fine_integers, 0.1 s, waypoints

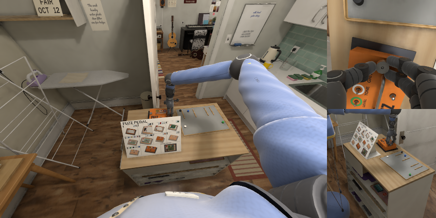R 820 -156 81, 0 0 -100, -100 -5 0, 17, tips 0 -21 175, 15 19 177, -15 17 177. Base. Camera 138 -17 868, 68 -9 -73, -13 -99 0
82048,-15631,8062,22739,-21662,0,1678,0,-2146,17468,1517,1904,17658,-1517,1660,17660,0,0,0

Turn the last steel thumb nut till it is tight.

82058,-15607,7944,28413,-13425,-7,1875,0,-2050,17444,1517,1874,17641,-1517,1630,17646,-7,-7,-10
